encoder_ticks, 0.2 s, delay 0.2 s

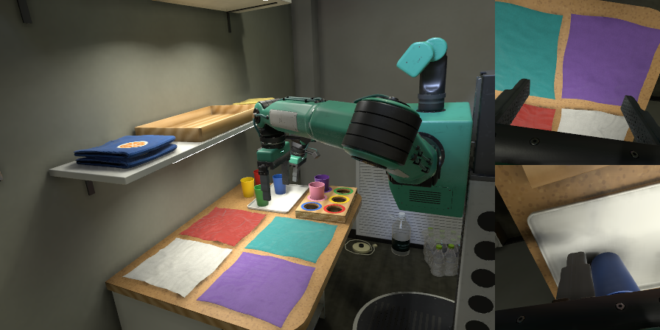R joints 86 40 -89 106 -103 85 -113, 593 -155 66, 17 0 -99, 0 100 0, 0. L joints 0 114 15 124 118 -88 37, 398 404 259, 0 0 -100, 0 100 0, 110. Torso joints 492. Base. Camera -3 1168 601, 52 -80 -30, -85 -51 -10
3023,2497,1036,3258,877,3018,764,0,2048,3348,2224,3462,3395,1045,2471,110,492,0,0,2048

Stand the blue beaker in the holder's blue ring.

3025,2495,1036,3264,878,3021,771,23,2048,3348,2224,3462,3395,1045,2471,110,492,0,0,2048
